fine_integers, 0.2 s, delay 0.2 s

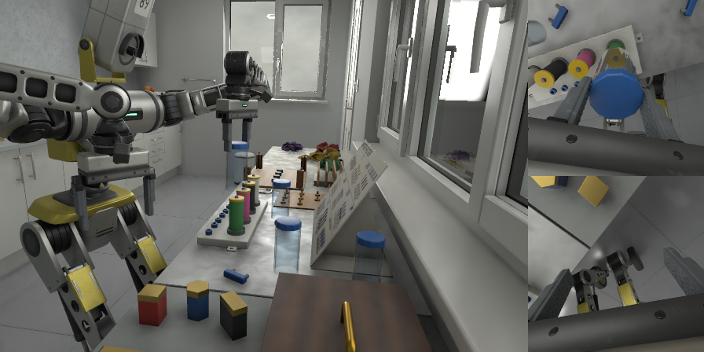R 361 -239 181, 0 0 -100, -30 -95 0, 110. L 379 130 268, 0 0 -100, -17 -98 0, 58. Base. Camera 895 -660 420, -46 85 -24, 87 49 3
36077,-23946,18114,-31038,4725,47,11000,37945,13036,26807,31262,-2724,-51,5820,0,0,0

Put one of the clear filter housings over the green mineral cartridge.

36069,-23956,18110,-31040,4724,39,11000,37980,12985,25907,31340,-2739,-1,4825,-17,3,1
